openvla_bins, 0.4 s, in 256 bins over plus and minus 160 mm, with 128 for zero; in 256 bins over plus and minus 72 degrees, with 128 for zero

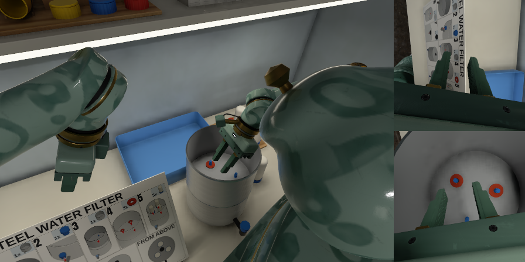R 71 95 685, -45 77 45, -42 -63 65, 40. L -229 82 413, -45 67 59, -26 -73 63, 28. Base. Camera 784, 3 -72 -69

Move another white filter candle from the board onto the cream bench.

139 62 101 129 137 134 102 128 128 128 128 128 128 65 128 128 128
